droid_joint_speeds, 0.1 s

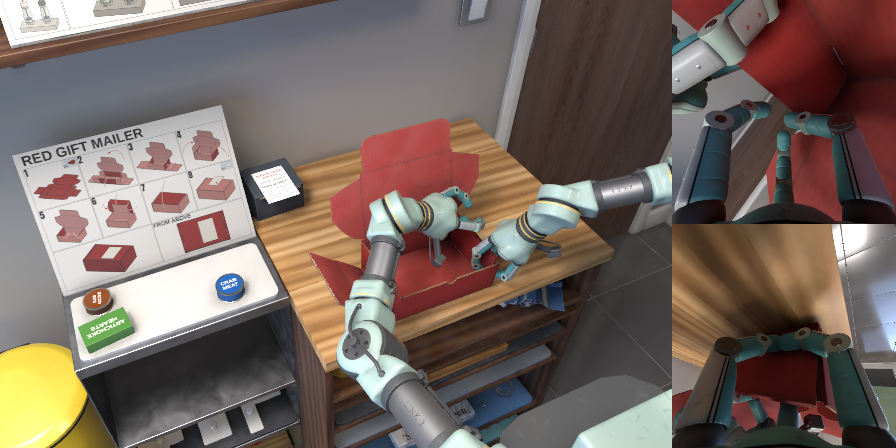R joints 106 35 -116 104 -112 57 115, 574 -114 27, 36 27 -90, -54 84 4, 5, tips 0 -9 140, 9 -2 135, -2 13 143. L joints 72 8 -56 57 -99 69 95, 655 -117 97, 14 -87 -47, 23 49 -84, 25, tips 0 9 139, 23 -13 146, -23 -13 146. Torso joints 288. Base. Camera -93 517 981, 66 -29 -69, -41 -91 -1

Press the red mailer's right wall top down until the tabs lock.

[0.00, 0.00, 0.00, -0.01, 0.00, 0.00, -0.01, 0.97, 0.000, 0.000, 0.000, 0.000, 0.000, 0.000, 0.000, 0.000, 0.000, 0.00, 0.00, 0.00, -0.01, 0.00, 0.00, -0.01, 0.66, 0.000, 0.037, 0.003, 0.000, 0.000, 0.000, 0.000, 0.000, 0.000, 0.000, 0.000, 0.000, 0.00]
